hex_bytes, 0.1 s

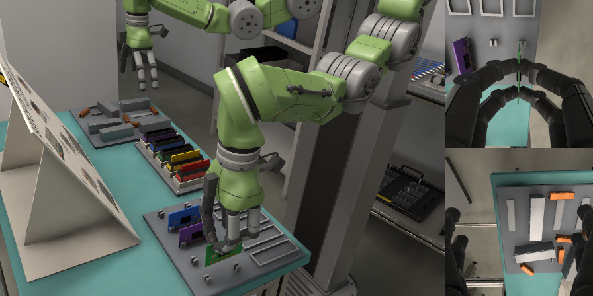R -201 445 1121, 0 100 0, 54 0 -84, 126, tips 18 -74 147, 18 74 147, -18 74 147, -18 -74 147. L 49 454 485, 0 100 0, 53 0 -85, 0, tips 18 5 145, 18 -6 145, -18 -6 145, -18 5 145. Base. Camera 542, 5 51 86, 100 -10 0

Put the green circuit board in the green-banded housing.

8008008008008008000008008008008008008008008008008008008008417047D0800800800FFF800800800800800800800800800800800800800800800
